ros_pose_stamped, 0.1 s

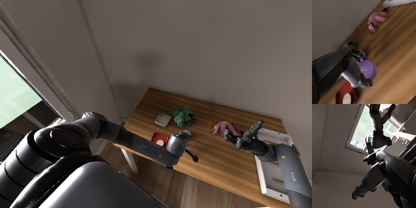R 509 -116 325, 0 36 93, -54 78 -31, 96, tips 17 -13 122, 29 106 124, 6 107 125, -13 40 67. L 452 61 57, -1 1 -100, -100 3 1, 64, tips 16 -7 124, 27 -87 125, 6 -88 125, -16 -81 121. Camera 118 42 721, 59 35 -73, 52 -86 0
right_pose: {position: {x: 0.5088, y: -0.1159, z: 0.3248}, orientation: {x: -0.177, y: 0.049, z: 0.277, w: 0.943}}
right_gripper: {position: 0.0960}
right_thumb: {thumb_x: 0.0171, thumb_y: -0.0130, thumb_z: 0.1217}
right_index: {index_x: 0.0290, index_y: 0.1056, index_z: 0.1236}
right_middle: {middle_x: 0.0056, middle_y: 0.1071, middle_z: 0.1247}
right_ring: {ring_x: -0.0131, ring_y: 0.0404, ring_z: 0.0667}
left_pose: {position: {x: 0.4518, y: 0.0609, z: 0.0566}, orientation: {x: -0.695, y: 0.719, z: 0.007, w: 0.001}}
left_gripper: {position: 0.0644}
left_thumb: {thumb_x: 0.0159, thumb_y: -0.0066, thumb_z: 0.1237}
left_index: {index_x: 0.0272, index_y: -0.0870, index_z: 0.1248}
left_middle: {middle_x: 0.0056, middle_y: -0.0879, middle_z: 0.1247}
left_ring: {ring_x: -0.0157, ring_y: -0.0814, ring_z: 0.1209}

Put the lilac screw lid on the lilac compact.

right_pose: {position: {x: 0.5093, y: -0.1163, z: 0.3245}, orientation: {x: -0.177, y: 0.050, z: 0.277, w: 0.943}}
right_thumb: {thumb_x: 0.0172, thumb_y: -0.0131, thumb_z: 0.1216}
right_index: {index_x: 0.0293, index_y: 0.1059, index_z: 0.1236}
right_middle: {middle_x: 0.0056, middle_y: 0.1073, middle_z: 0.1247}
right_ring: {ring_x: -0.0135, ring_y: 0.0395, ring_z: 0.0665}
left_pose: {position: {x: 0.4764, y: 0.0628, z: 0.0745}, orientation: {x: -0.766, y: 0.643, z: 0.007, w: 0.000}}
left_gripper: {position: 0.0499}
left_thumb: {thumb_x: 0.0184, thumb_y: -0.0325, thumb_z: 0.1208}
left_index: {index_x: 0.0262, index_y: -0.0713, index_z: 0.1238}
left_middle: {middle_x: 0.0056, middle_y: -0.0779, middle_z: 0.1235}
left_ring: {ring_x: -0.0158, ring_y: -0.0812, ring_z: 0.1209}
